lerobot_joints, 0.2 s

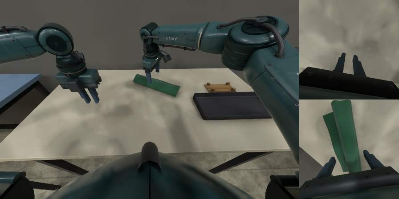R joints 107 1 -111 54 -76 82 -11, 595 -22 84, 18 -10 -98, -86 47 -20, 86. L joints 113 57 -101 118 105 -92 62, 387 226 103, 1 0 -100, 3 -100 0, 24. Torso joints 330. Base. Head 0 45. Camera 111 0 380, 71 0 -71, 0 -100 0
{"right_j1.pos": 107.1, "right_j2.pos": 0.8, "right_j3.pos": -110.8, "right_j4.pos": 54.4, "right_j5.pos": -75.7, "right_j6.pos": 82.0, "right_j7.pos": -11.1, "right_grip.pos": 78, "left_j1.pos": 113.4, "left_j2.pos": 56.7, "left_j3.pos": -100.6, "left_j4.pos": 118.4, "left_j5.pos": 105.1, "left_j6.pos": -92.0, "left_j7.pos": 62.3, "left_grip.pos": 22, "t1.pos": 329.6, "forward.pos": 0.0, "left.pos": 0.0, "turn_left.pos": 0.0, "pan.pos": 0.1, "tilt.pos": 45.0}

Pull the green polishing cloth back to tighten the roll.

{"right_j1.pos": 107.2, "right_j2.pos": 0.7, "right_j3.pos": -111.0, "right_j4.pos": 54.3, "right_j5.pos": -75.9, "right_j6.pos": 81.9, "right_j7.pos": -9.5, "right_grip.pos": 78, "left_j1.pos": 113.4, "left_j2.pos": 56.7, "left_j3.pos": -100.6, "left_j4.pos": 118.4, "left_j5.pos": 105.1, "left_j6.pos": -92.0, "left_j7.pos": 62.3, "left_grip.pos": 22, "t1.pos": 329.6, "forward.pos": 0.0, "left.pos": 0.1, "turn_left.pos": 0.0, "pan.pos": 0.1, "tilt.pos": 45.0}
